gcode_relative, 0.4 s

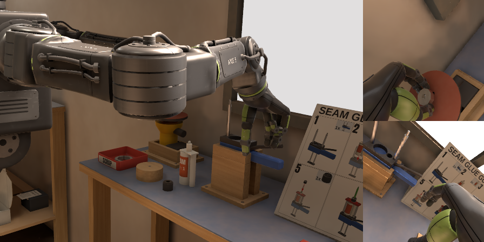R 458 -387 206, 1 0 -100, 99 12 1, 70, tips 15 4 125, 24 89 125, 6 90 126, -10 40 66, -22 39 60. L 597 153 163, 0 1 -100, -98 21 0, 23, tips 16 -27 124, 24 -66 125, 6 -65 125, -10 -42 57, -22 -42 51. Base. Camera -193 -981 465, 58 78 -24, 81 -59 4

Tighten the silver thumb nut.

T1 G91 G1 X0.0 Y0.0 Z0.0 A0.0 B0.0 C0.0 S70.7
T2 G91 G1 X0.1 Y0.2 Z-0.9 A0.0 B0.2 C-32.8 S8.6
T2 M100 (ring) -0.9 -0.7 -0.5
